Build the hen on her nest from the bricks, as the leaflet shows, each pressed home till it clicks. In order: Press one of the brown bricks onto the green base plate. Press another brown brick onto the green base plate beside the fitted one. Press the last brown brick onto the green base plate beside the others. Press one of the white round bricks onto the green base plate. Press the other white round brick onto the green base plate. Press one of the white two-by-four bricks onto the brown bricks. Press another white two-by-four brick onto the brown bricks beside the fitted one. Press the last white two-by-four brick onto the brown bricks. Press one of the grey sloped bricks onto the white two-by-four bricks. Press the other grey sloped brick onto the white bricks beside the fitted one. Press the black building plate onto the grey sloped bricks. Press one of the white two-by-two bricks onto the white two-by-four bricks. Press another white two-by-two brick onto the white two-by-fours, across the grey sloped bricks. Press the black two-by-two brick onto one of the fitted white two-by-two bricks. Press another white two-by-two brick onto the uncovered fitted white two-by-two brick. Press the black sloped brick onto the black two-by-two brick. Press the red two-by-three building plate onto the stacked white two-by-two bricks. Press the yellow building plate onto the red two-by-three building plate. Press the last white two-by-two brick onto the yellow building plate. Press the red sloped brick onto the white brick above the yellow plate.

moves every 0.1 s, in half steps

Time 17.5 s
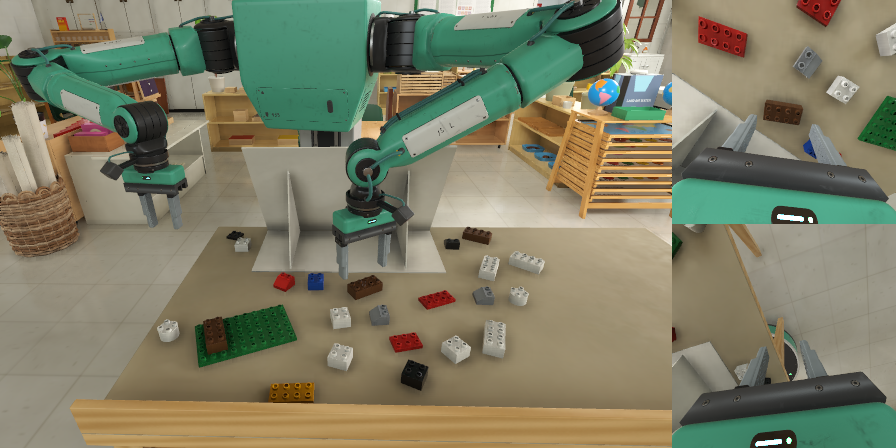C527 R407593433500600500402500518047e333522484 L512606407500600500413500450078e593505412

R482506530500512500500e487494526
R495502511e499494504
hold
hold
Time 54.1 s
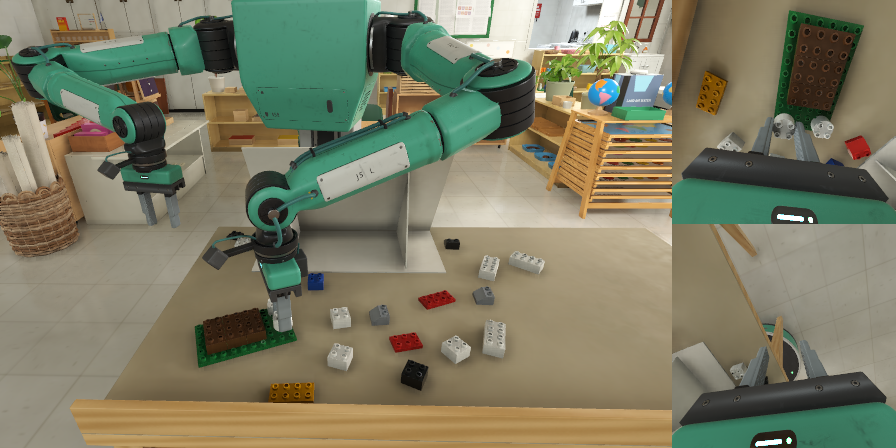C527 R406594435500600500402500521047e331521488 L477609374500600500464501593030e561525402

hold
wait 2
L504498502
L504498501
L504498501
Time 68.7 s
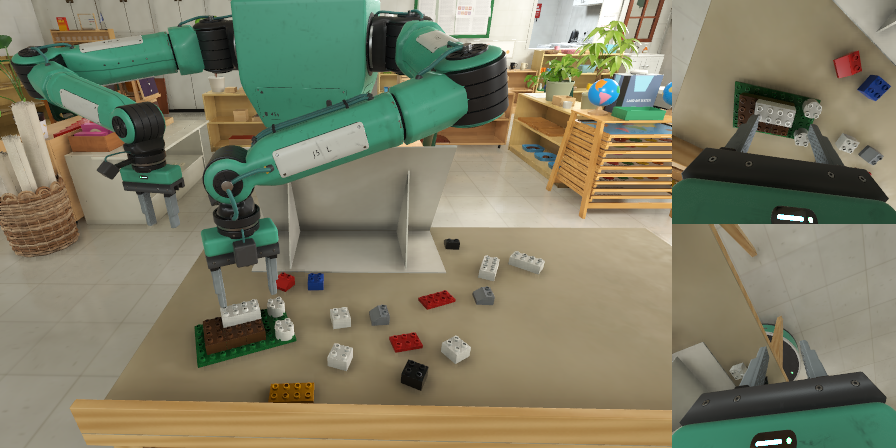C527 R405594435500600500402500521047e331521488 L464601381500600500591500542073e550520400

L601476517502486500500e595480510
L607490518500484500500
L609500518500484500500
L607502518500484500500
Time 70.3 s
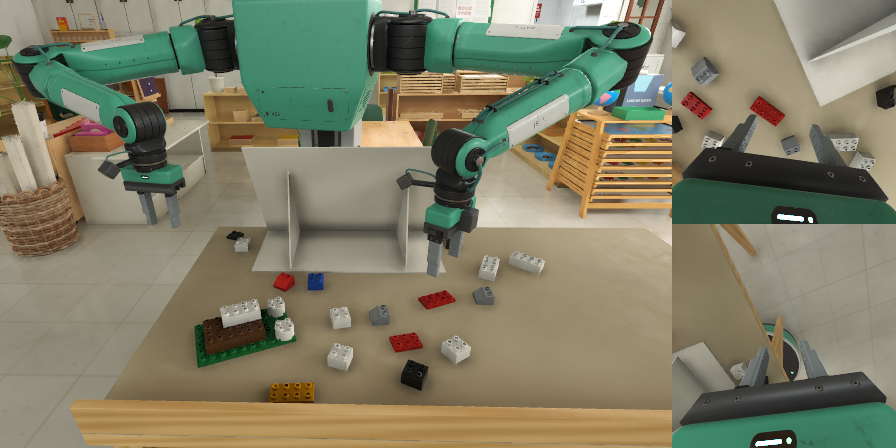C527 R406594435500600500402500521047e331521488 L551602406500600500563500578078e628513447

L592504556500484500500
L590504554500484500500
L584506551500486500500
L578508548500486498500
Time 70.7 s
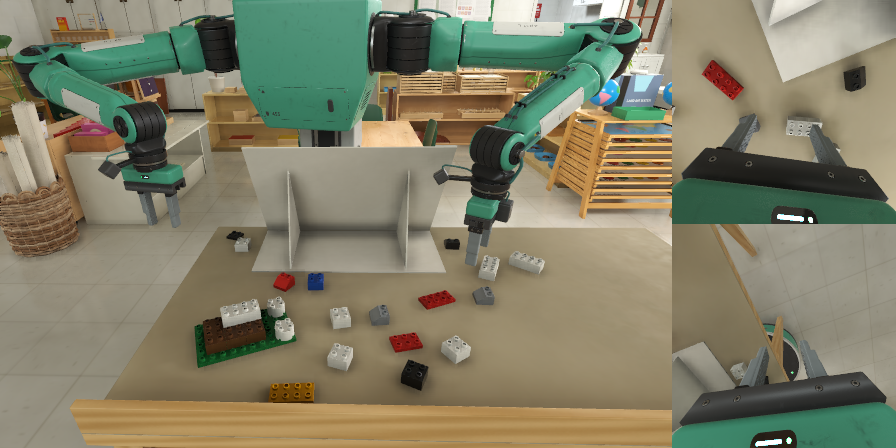C527 R406594435500600500402500521047e331521488 L574604419500600500552500585078e639511470

L562512538500486498500
L541514527500486500500
L522510515
hold
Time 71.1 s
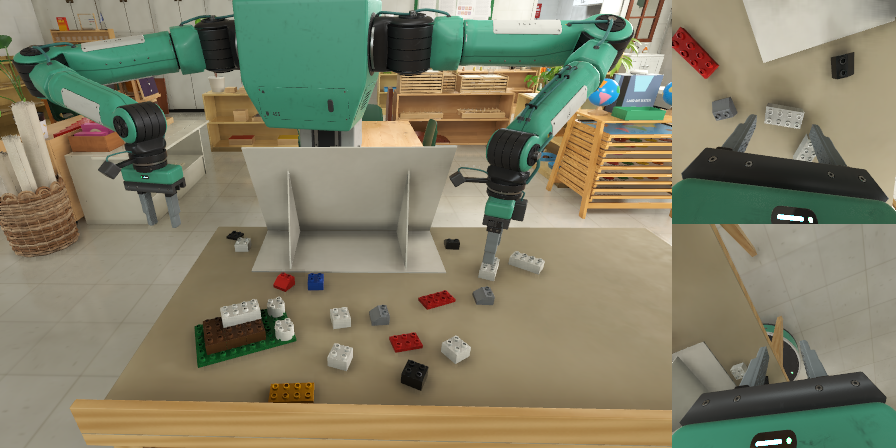C527 R406594435500600500402500521047e332521488 L581607423500600500546500589078e642510482

hold
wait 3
L498498502
L496498501
hold
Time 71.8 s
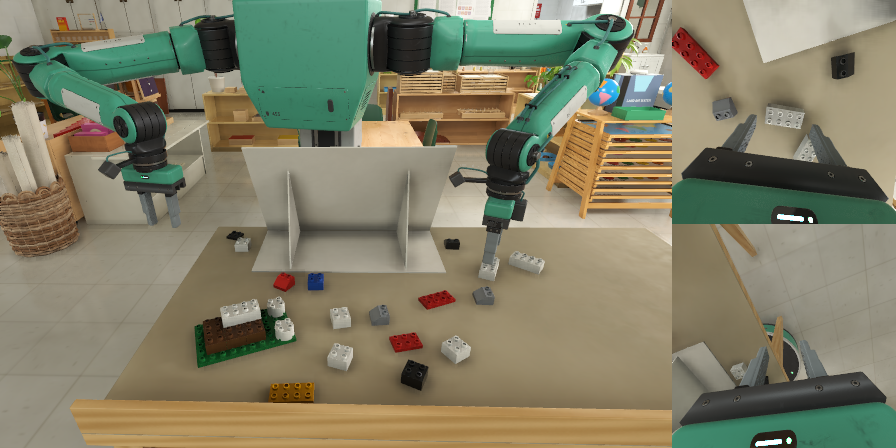C527 R406594435500600500402500521047e332521488 L581607423500600500546500589078e641510481

hold
hold
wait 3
L502516502
L504532502
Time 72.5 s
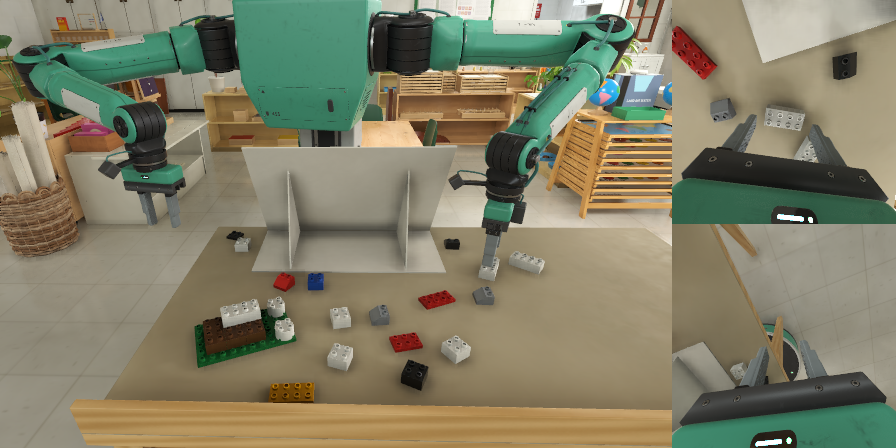C527 R406594435500600500402500521047e332521488 L581609423500600500546500589078e641510481

L502536502
L500530502
L500522502
L500514502
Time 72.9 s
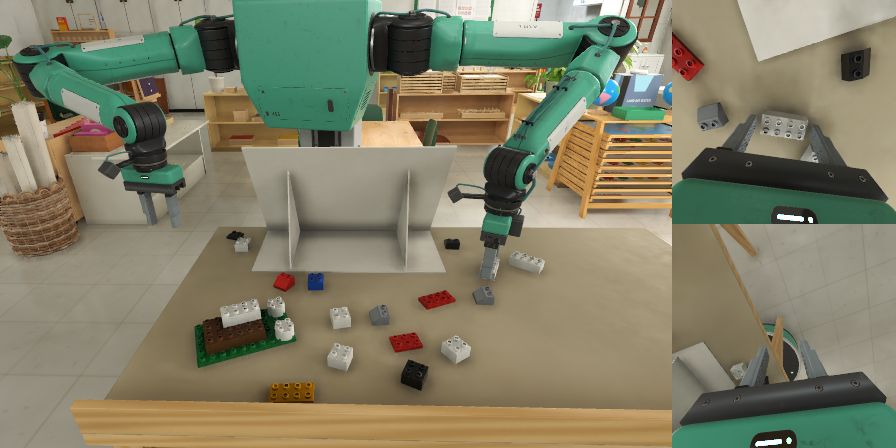C527 R406594435500600500402500521047e332521488 L582616423500600500546500589078e640511477

hold
L498500502
L498498502500500500471
L500498502
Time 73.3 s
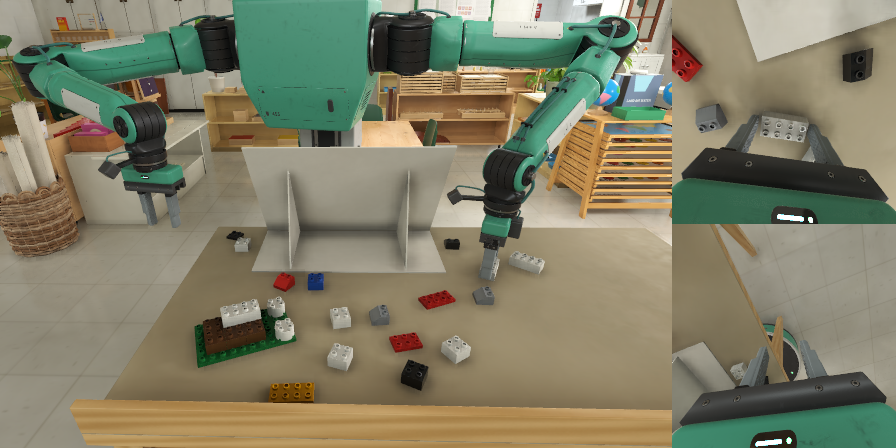C527 R406594435500600500402500521047e332521488 L581616423500600500546500589063e640511476

hold
hold
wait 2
L494472497500502500500
L485448492500506500500
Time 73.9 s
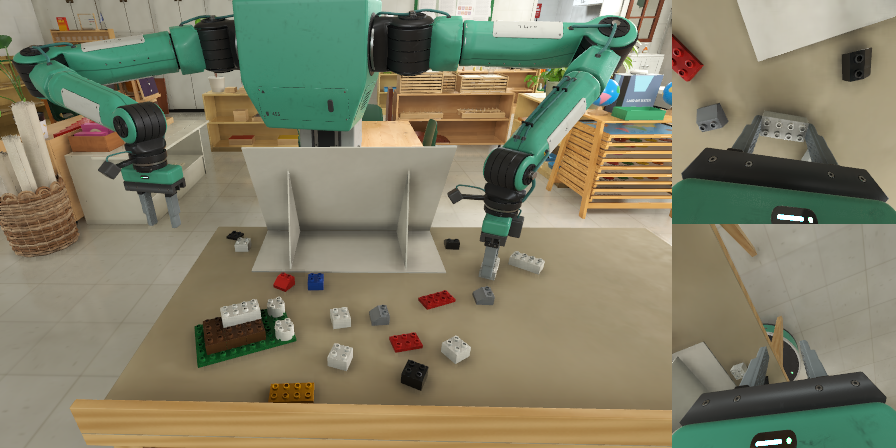C527 R406594435500600500402500521047e332521488 L581614423500600500546500589062e641511477

L459444475500510500500
L433456457500514500500
L418470445500516498500
L413484442500516500500e460510390
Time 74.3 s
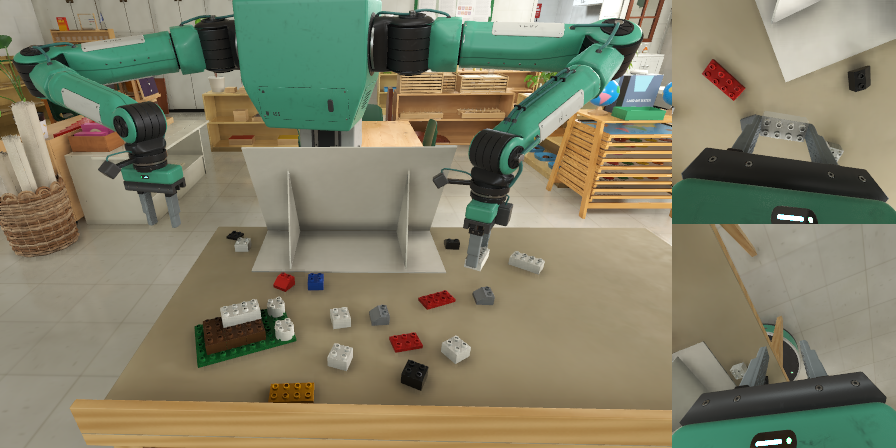C527 R406594435500600500402500521047e332521488 L569605415500600500555500584062e637512465

L411490442500516500500e450504387
L412490444498514500500
L410492444498516500500
L408494444500516502500
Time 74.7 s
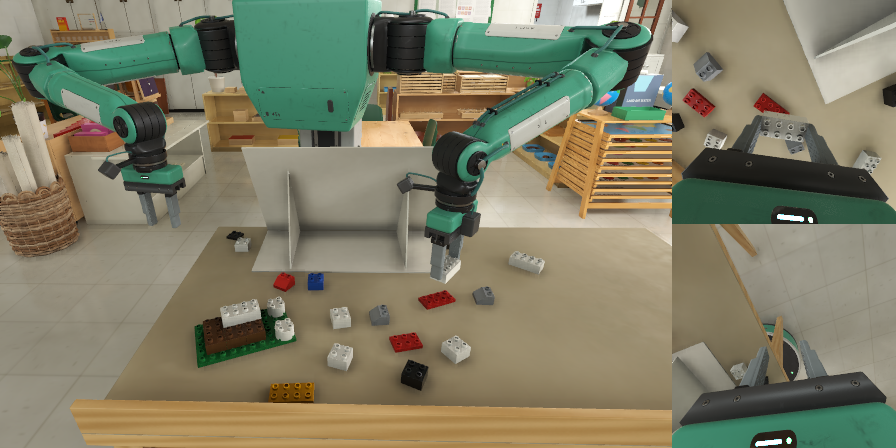C527 R406594435500600500402500521047e332521488 L549603401500600500564500577062e625514442

L408494448500516502500
L405492452498516500500e420500413
L405494456498516500500
L401492457500516500500
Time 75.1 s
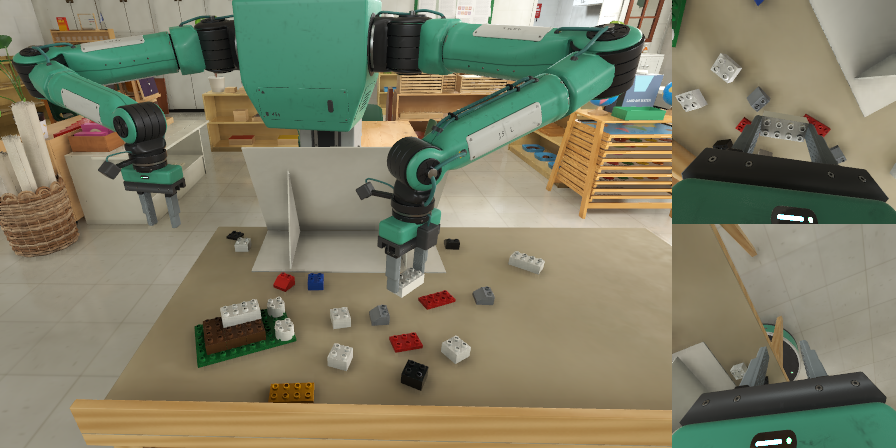C527 R406594435500600500402500521047e331521488 L528602390500600500573500568062e609514424

L402494461500514500500
L402494465498514502500
L399494471498516502500e406504446
L397492473500516500500e400502449
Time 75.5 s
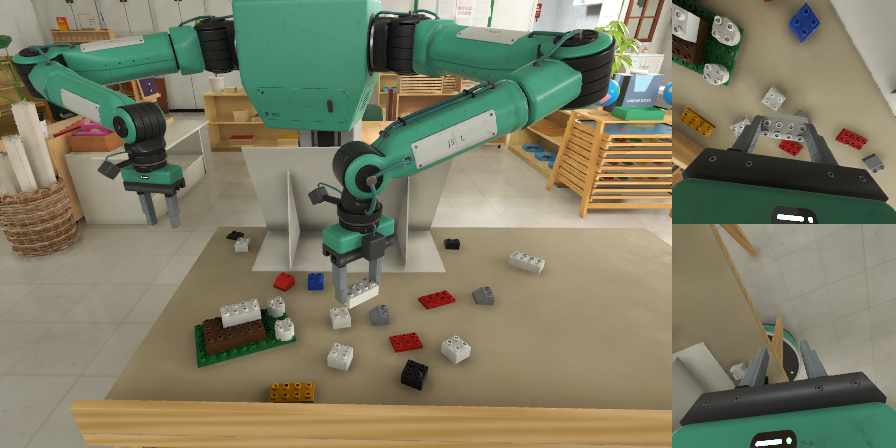C527 R406594435500600500402500521047e331521488 L509601383500600500579500561062e590516411

L396490475500516500500e403506457
L396492479498516500500e400506463
L396494479498516502500e399508469
L398494479500514502500e398508475
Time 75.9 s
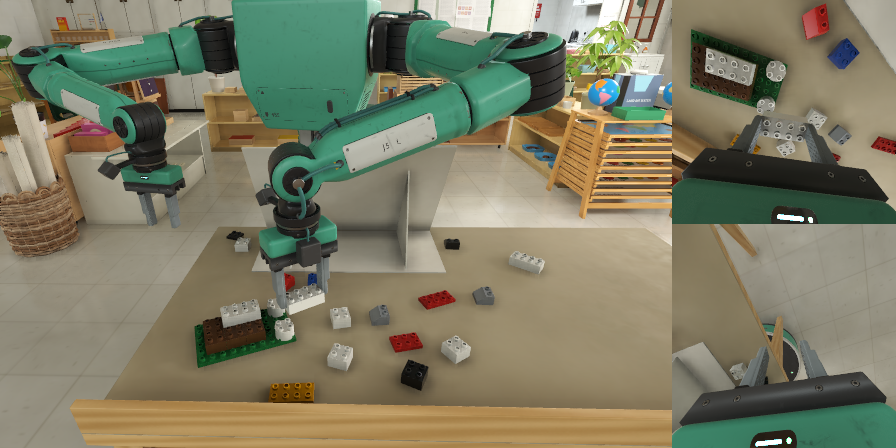C527 R406594435500600500402500521047e331521488 L483599377500600500587500549062e568516402

L402496479500516500500
L410500480498516500500
L433510485498512502500
L459518493498510502500
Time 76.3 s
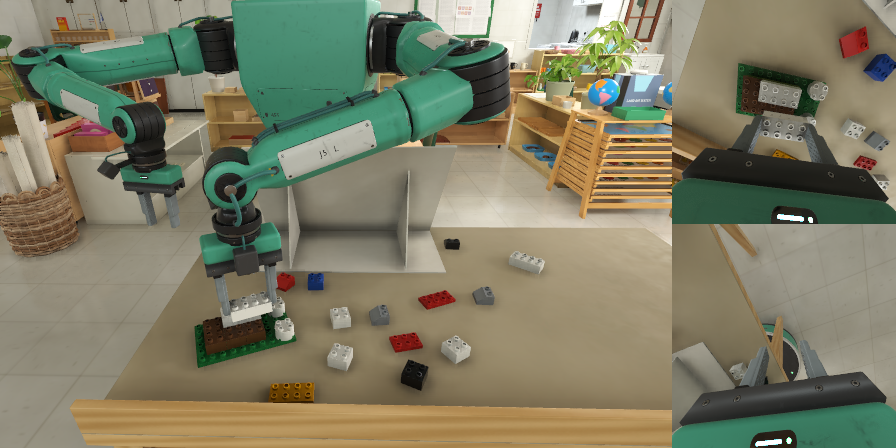C527 R406594435500600500402500521047e331521488 L465600373501600501592499540062e549519400

L482512496
hold
L504498501
hold
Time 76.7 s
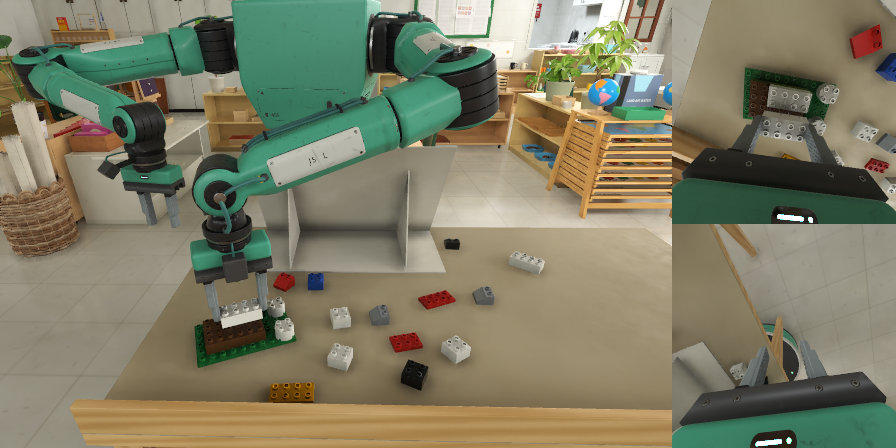C527 R406594435500600500402500521047e331521488 L461602372500600500593500537062e546520400

hold
hold
L504498502
L506498503
hold
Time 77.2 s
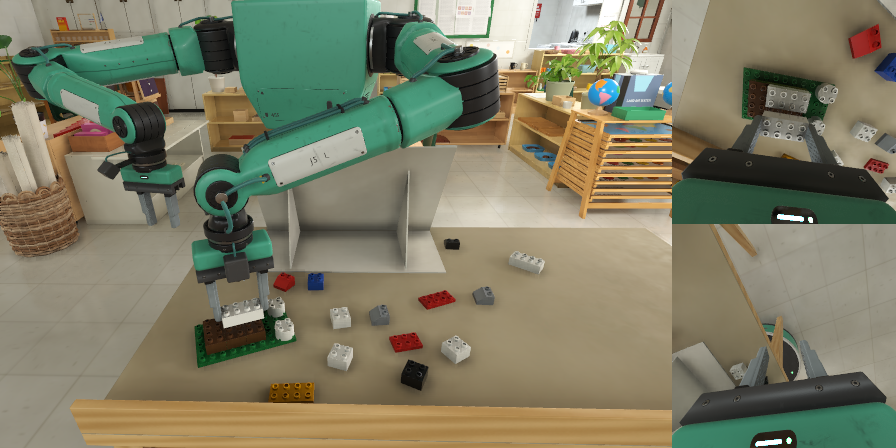C527 R406594435500600500402500521047e331521488 L461602372500600500593500537062e547520400

hold
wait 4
L500506502
L500512502
L502518502
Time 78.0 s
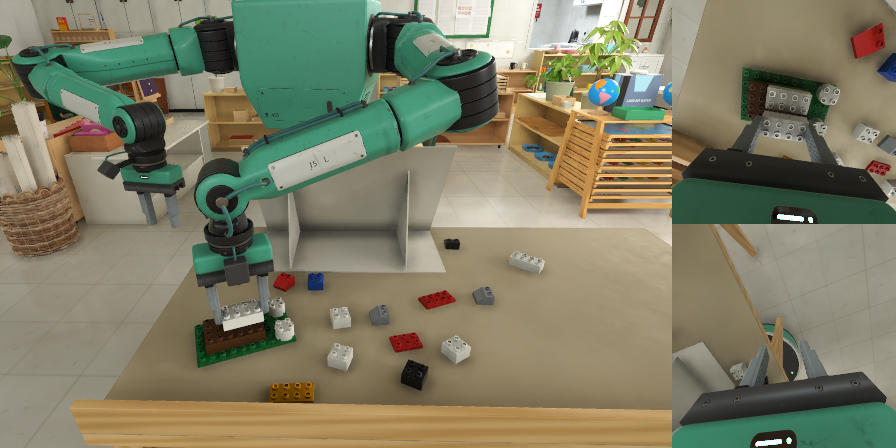C527 R406594435500600500402500521047e331521488 L461604372500600500593500537062e546521400

L501518504
L501516504
L499512504
L499508504
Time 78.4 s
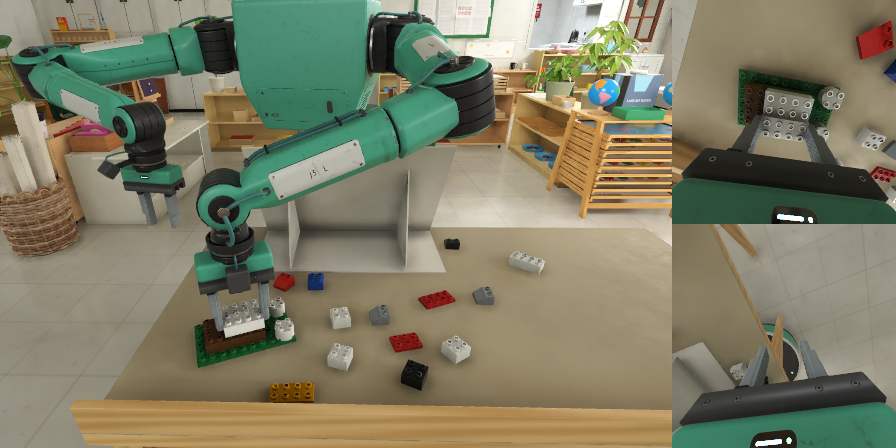C527 R406594435500600500402500521047e331521488 L461607372500600500593500537062e546524400

L502506502
L502504500
L502506502
L502510502
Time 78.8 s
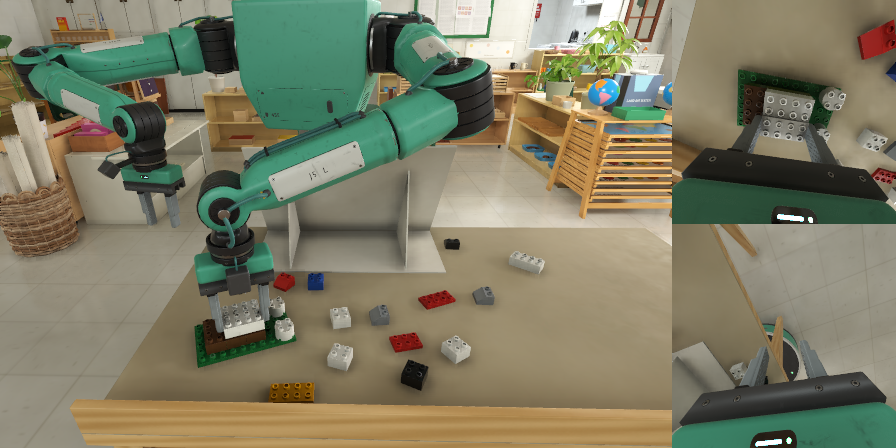C527 R406594435500600500402500521047e331521488 L461608372500600500593500537062e545524400

L502518502
L502524502e488508500
L502530502e492514503
Le496518503
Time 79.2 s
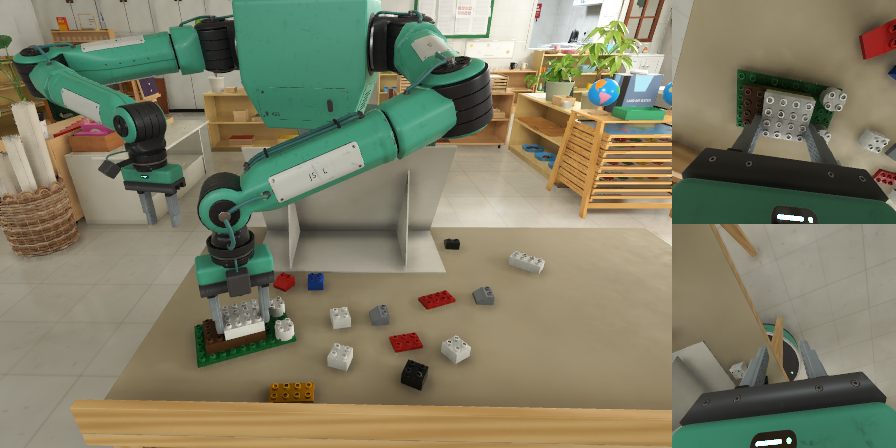C527 R406594435500600500402500521047e332521488 L461609372500600499593500537062e545524400

hold
hold
hold
L502512502
L502502502500500500511
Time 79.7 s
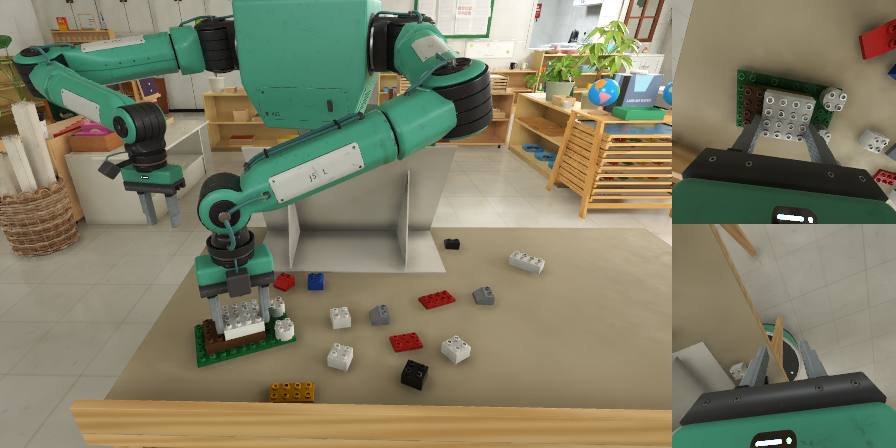C527 R406594435500600500402500521047e332521488 L461609372500600500593500537064e545524400

L502500502
L502496502
hold
L504490502
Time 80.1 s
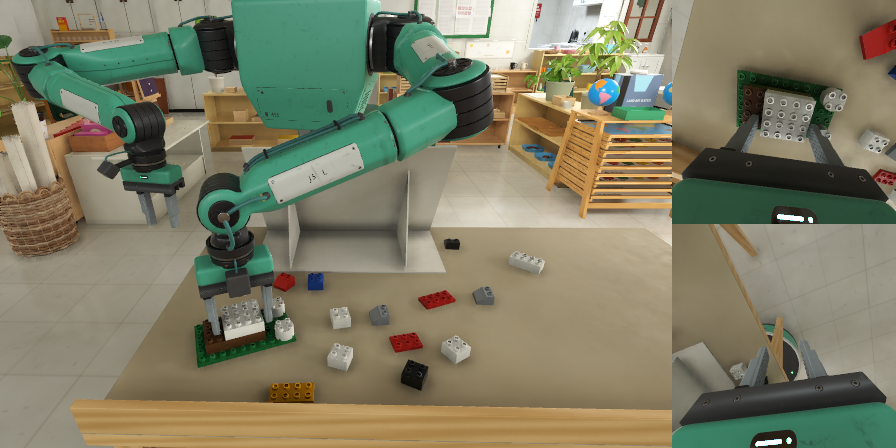C527 R406594435500600500402500521047e331521488 L461609372500600500593500537073e545524400

L504472502500496500500
L506448503500490500500e510472497
L523428509500480500500e531458498
L546426518500470500505e554460501
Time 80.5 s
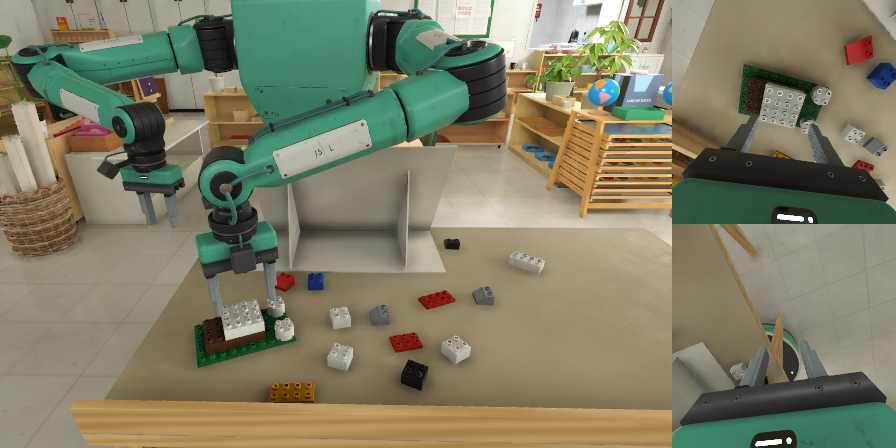C527 R405594435500600500402500521047e331520488 L463600373500600500590500544073e549518400

L569444529500464500500e576466506
L586470535502464500500e583476511
L594488538502464500500
L596500539502464500500
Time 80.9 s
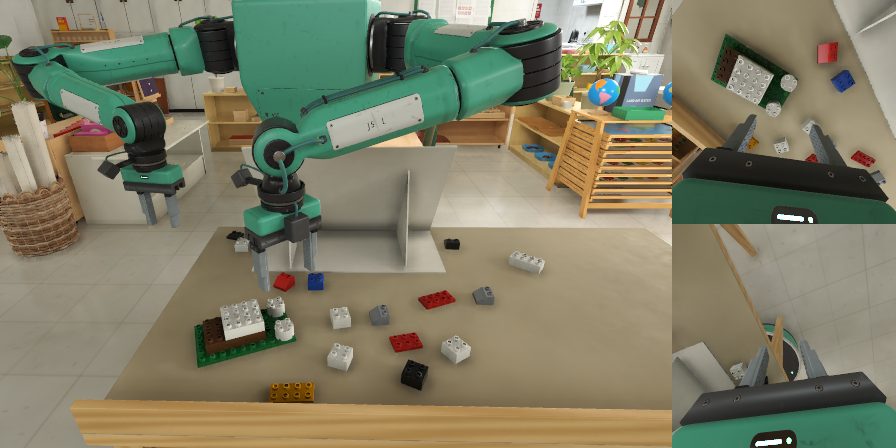C527 R406594435500600500402500521047e331521488 L482591381500600500572501569078e568512402

L598508541502464500500
L596510540500464500500
L594510538500466500500
L594508538502466498500e583500543
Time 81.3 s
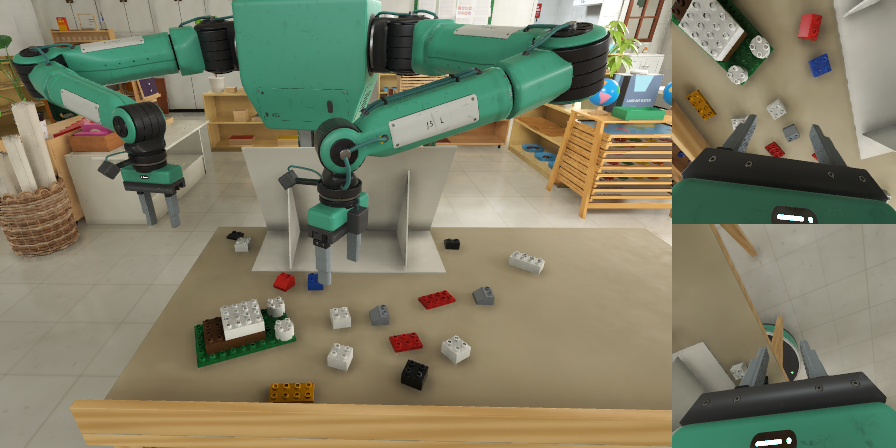C527 R406594435500600500402500521047e331521488 L503594389499600500551501586078e589513410

L594508538502466498500e581496547
L594508538500464500500e580496553
L594510540500464500500
L594506538500464500500
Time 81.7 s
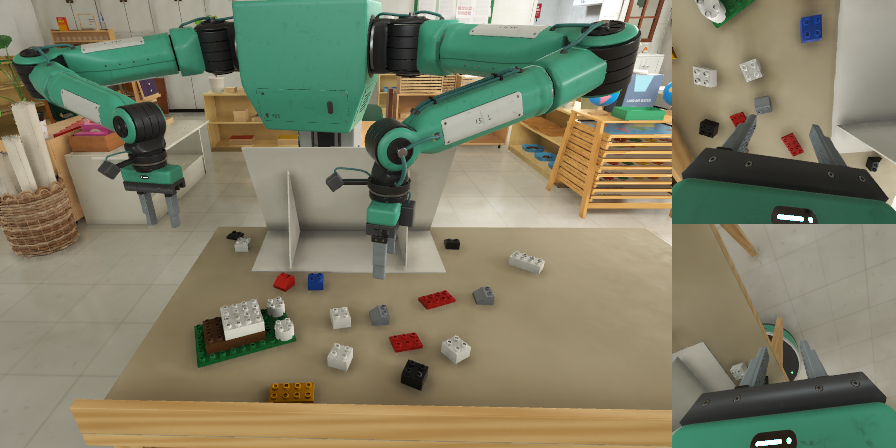C527 R406594435500600500402500521047e331521488 L524596397500600499526501597078e607513422

L596508541502464500500
L594508538502464500500
L592508538500466498500
L592508538500466498500e560494582
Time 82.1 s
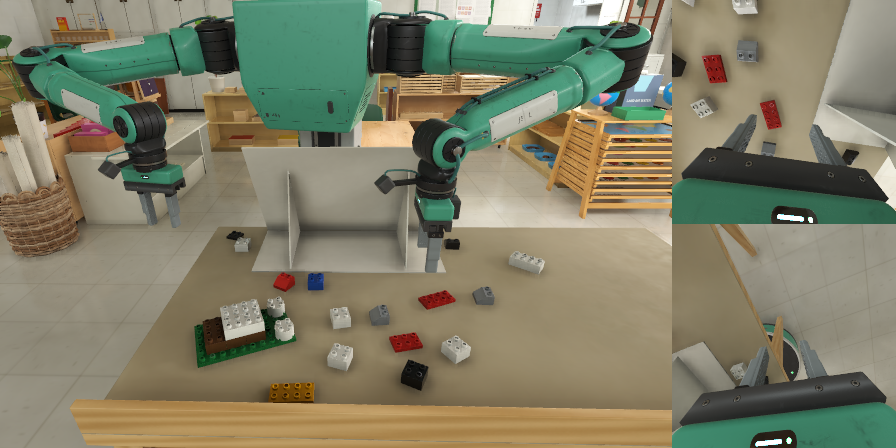C527 R406594435500600500402500521047e331521488 L545598405500600500499500600078e624514440

L592508538500464500500e553494587
L592508538500464500500e551496593
L592508538500466500500
L592508538500466500500
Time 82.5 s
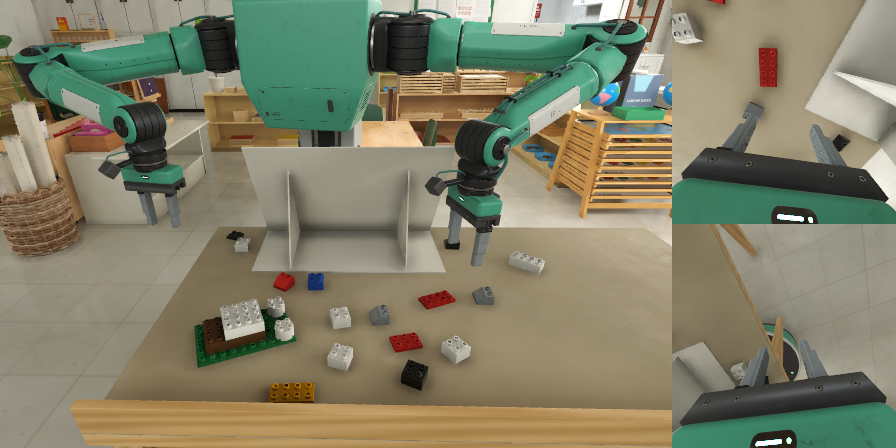C527 R406594435500600500402500521047e331521488 L565600413499600500472500596078e636512462

L594508538500464498500
L592508538500464498500
L592508538500464500500
L592508538500464500500e514492593
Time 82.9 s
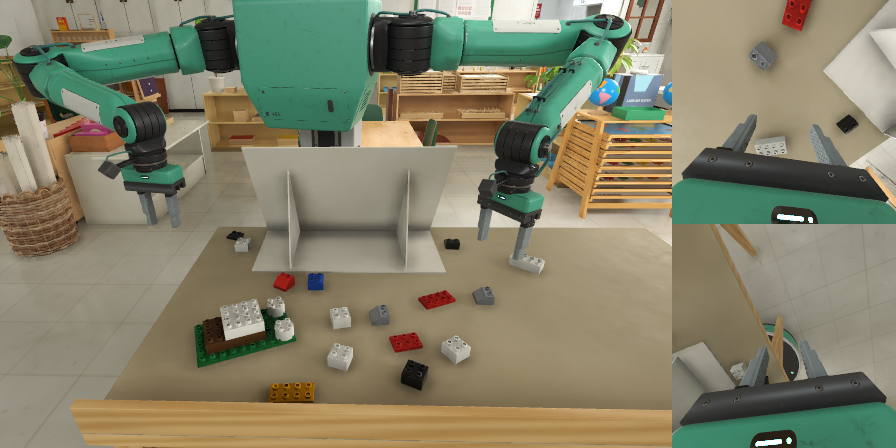C527 R406594435500600500402500521047e331521488 L586602422500600500447500585078e642510484

L586510535500466500500e512496582
L579512532500466500500e503498569
L563514526500466500500e500496548
L546516520500470498500e500498528
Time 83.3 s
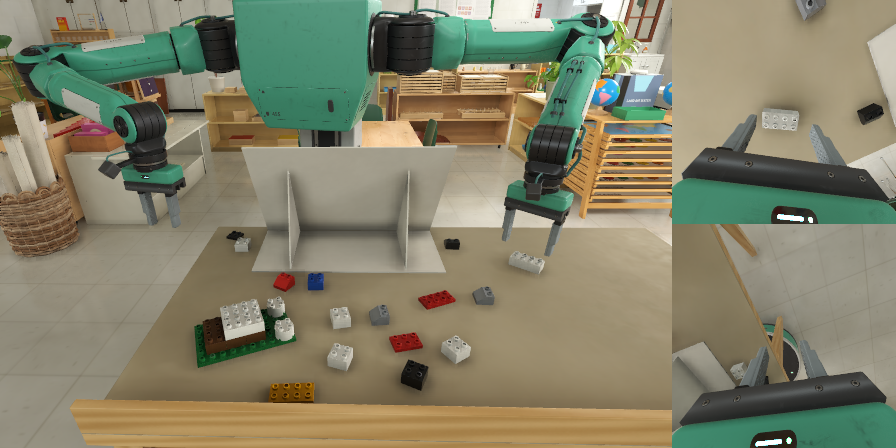C527 R406594435500600500402500521047e332521488 L602606428500600500427500568078e643509500

L523510511500484498500
hold
L500498502500500500500
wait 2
L498498502
hold
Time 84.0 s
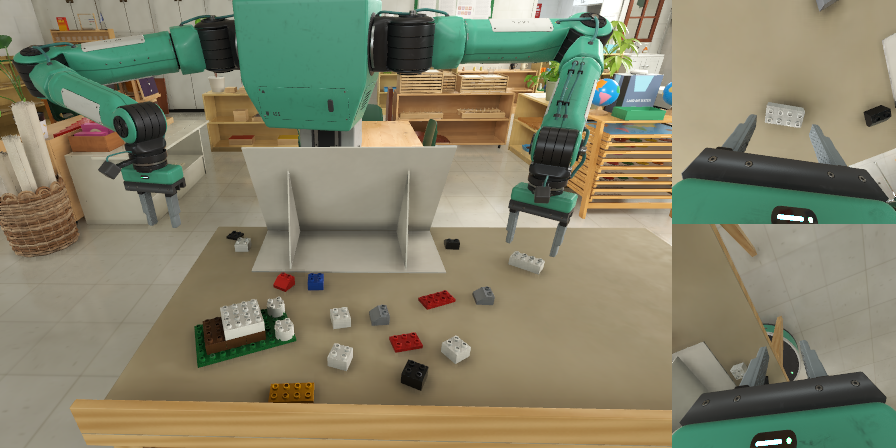C527 R406594435500600500402500521047e332521488 L604607429500600500424500565078e643508502

hold
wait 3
L496498501
hold
hold
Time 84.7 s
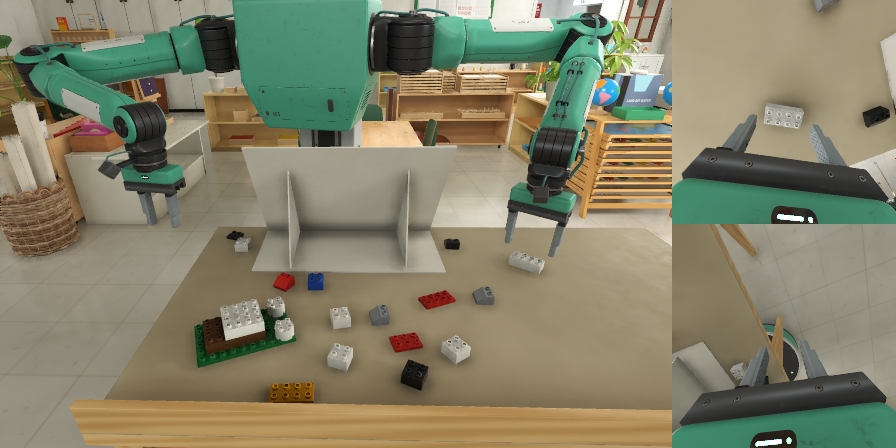C527 R406594435500600500402500521047e332521488 L604607429500600500424500565078e643508502

hold
L498514502
L498532502500498500500
L498536502
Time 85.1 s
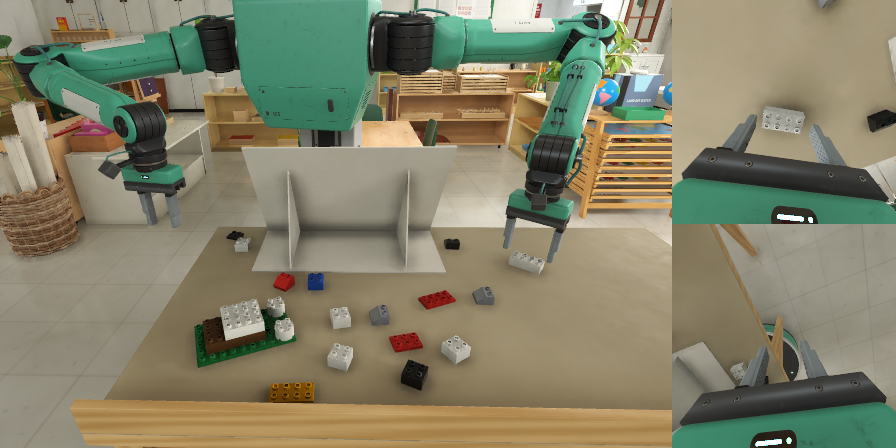C527 R406594435500600500402500521047e332521488 L603611429500600500424500565078e643508499

L500530502
L500522502
L500514502
hold
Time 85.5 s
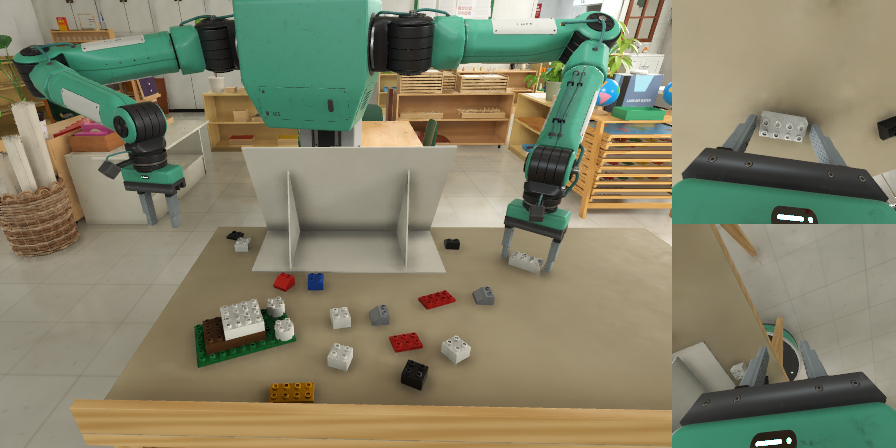C527 R406594435500600500402500521047e332521488 L603616429500600500424500565078e643508495

hold
L498498502500500500470
hold
L500498502
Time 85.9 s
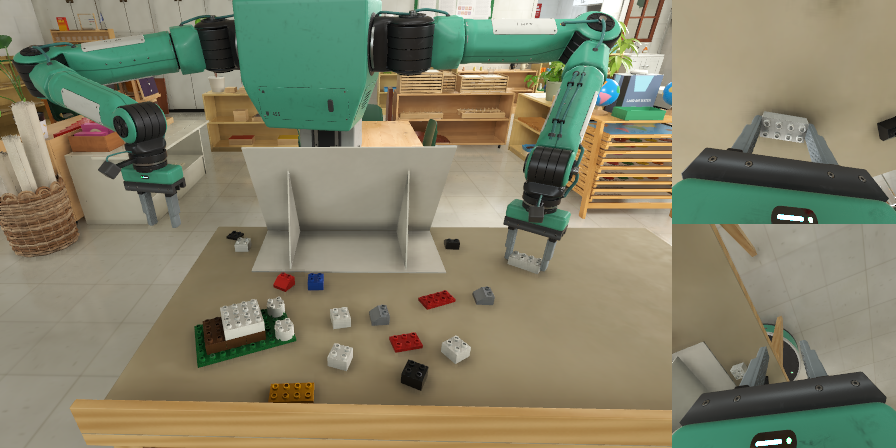C527 R406594435500600500402500521047e332521488 L603616429500600500424500565062e643509495

hold
hold
hold
L494472499500502500500
L483448494500504500500e502504518
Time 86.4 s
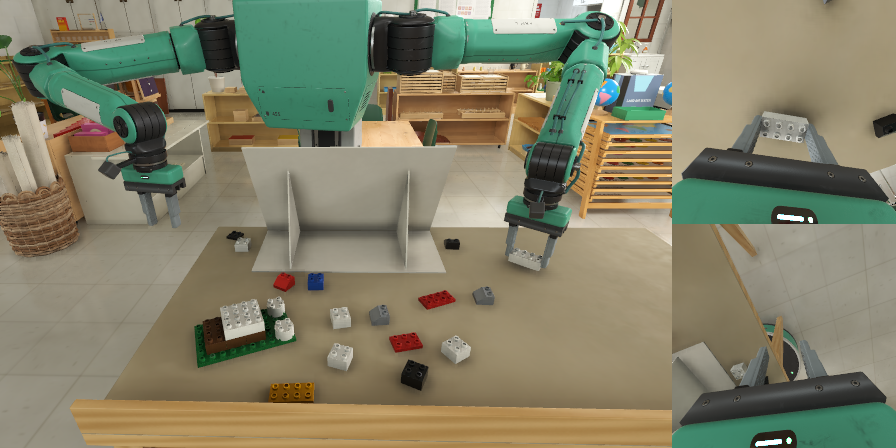C527 R406594435500600500402500521047e332521488 L603612428500600500424500565062e643508496

L456446480500506500500
L430454463500508500500
L415470453500508500500
L408484450500508500500
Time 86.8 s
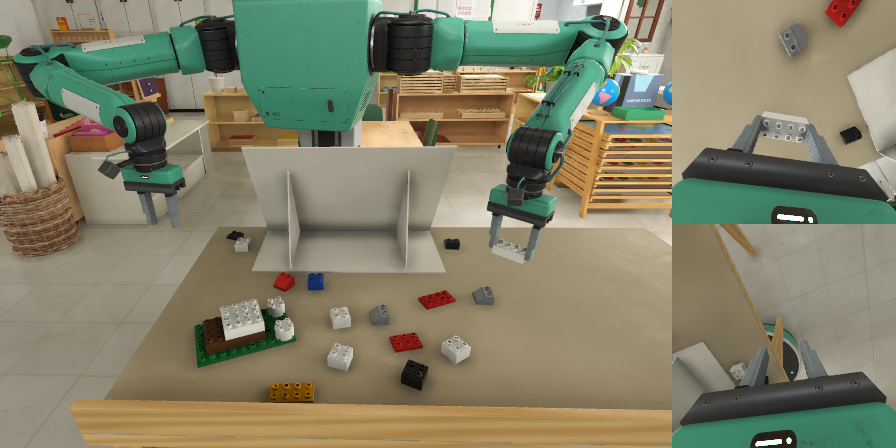C527 R406594435500600500402500521047e332521488 L590605421500600500428500569062e642510487

L403492451500508500500
L407494454500508500500
L405494452500508500500
L405494452500508500500
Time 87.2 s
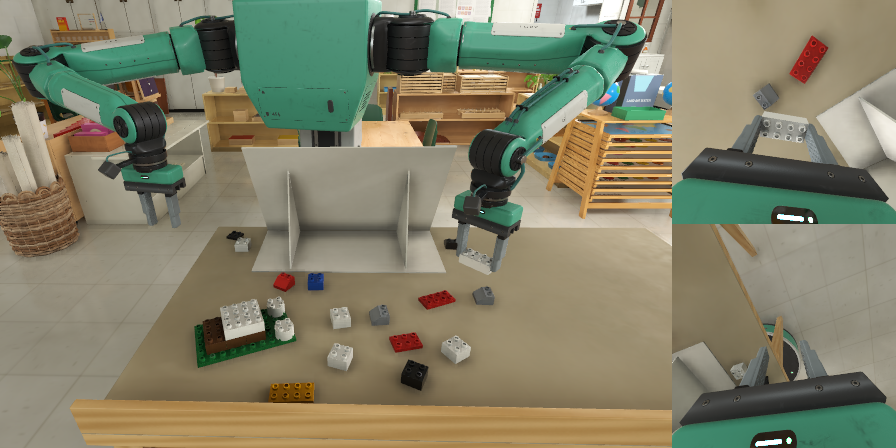C527 R406594435500600500402500521047e332521488 L569604410500600501432500573062e636512463

L405494452498510502500e449502393
L405494452498510502500
L405492452500508500500
L405494456500508500500
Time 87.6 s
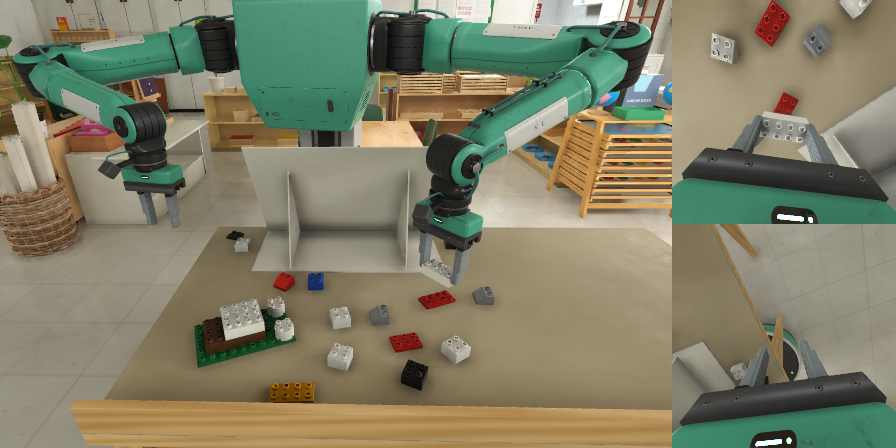C527 R406594435500600500402500521047e332521488 L545602397500600500438500578062e624513440

L404494459500508500500
L404494461498508500500e420502417
L400494463498508500500e413500420
L399494467500508502500e414504431
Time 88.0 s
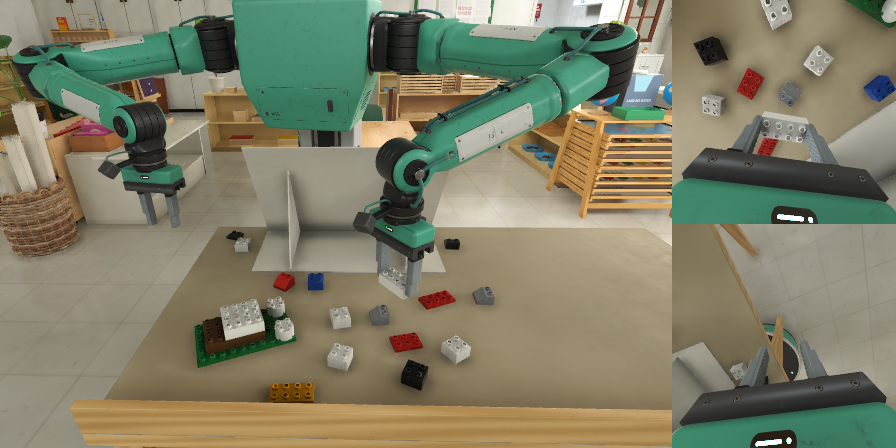C527 R406594435500600500402500521047e331521488 L523601388501600500443500582062e607514422

L397494471500508502500
L399496473498508500500
L398494475498508500500
L396494477500510500500e405504454
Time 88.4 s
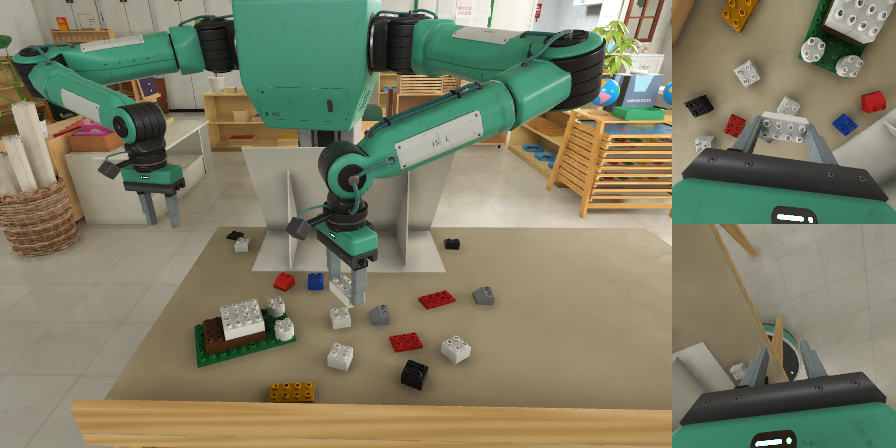C527 R406594435500600500402500521047e331521488 L504601383501600500447500585062e588516410

L394494478500510502500e402506459
L394494478498508502500e400504465
L396494479498508500500
L398492479500508500500
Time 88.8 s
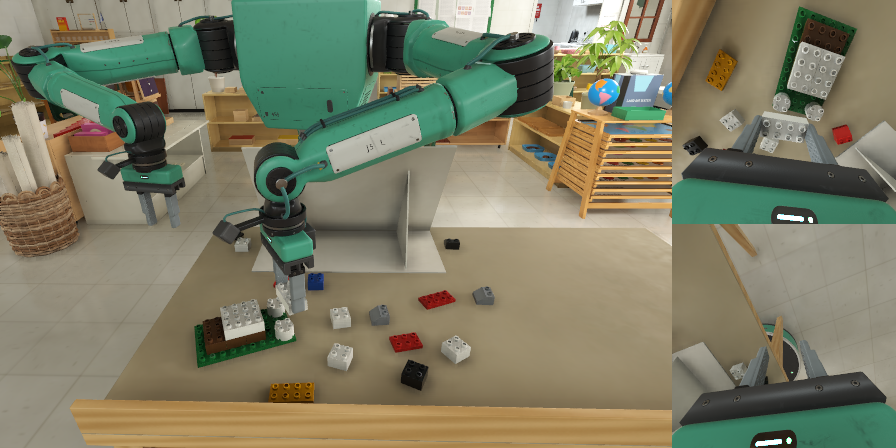C527 R406594435500600500402500521047e331521488 L477600377501600500454500589062e566516402

L396494481500508500500
L398496479498508502500
L402498481498508502500e396508495
L411502483498508502500
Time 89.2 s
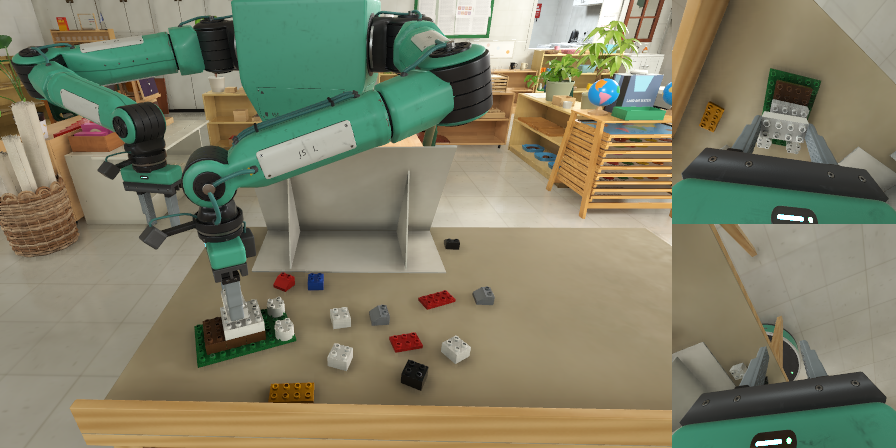C527 R406594435500600500402500521047e331521488 L455599373500600500459500591062e544519399

L433510487498508500500
L461518493500506500500
L482512496
hold
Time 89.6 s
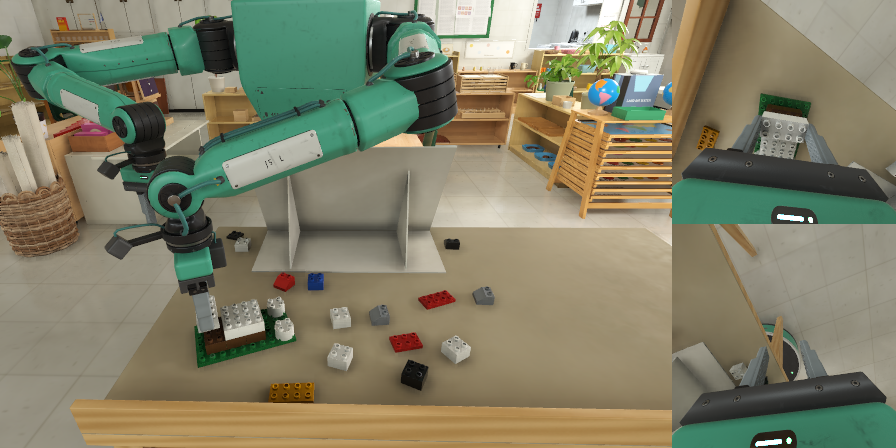C527 R406594435500600500402500521047e331521488 L447602371500600500462500593062e532522400

hold
L504498502
hold
hold
L504498502
